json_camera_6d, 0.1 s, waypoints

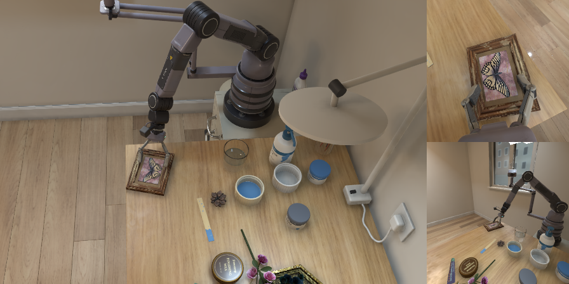R -193 63 1467, -16 95 28, -98 -17 3, 71. Camera 1232, 8 -61 -79
{"arm": {"position": [-0.193, 0.063, 1.467], "rotation": [-0.077, 0.272, -0.959, -0.985, -0.170, 0.031], "gripper": 0.071}}

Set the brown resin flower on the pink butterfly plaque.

{"arm": {"position": [-0.192, 0.051, 1.452], "rotation": [-0.071, 0.261, -0.963, -0.986, -0.165, 0.028], "gripper": 0.071}}
